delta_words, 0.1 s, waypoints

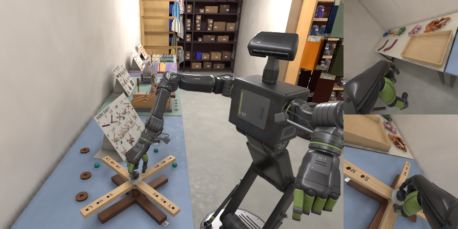R -135 630 760, 0 100 -1, -70 -1 -71, 27, tips 16 20 124, 17 80 126, 6 43 74, -10 40 66, -21 39 59. L 294 399 370, 0 100 0, 57 0 82, 38, tips 15 -11 114, 15 -83 115, 6 -43 74, -10 -40 66, -21 -39 59. Base. Camera 772, 1 42 91, 100 -1 0

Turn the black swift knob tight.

R left 11 down 2 away 14 tipaway 1 cw 1 close 2t499500500i498493499m500500500r500500500l500500500 L left 1 away 1 tipaway 0 close 1t500499500i500500500m500500499r500501500l501501499 B500500499
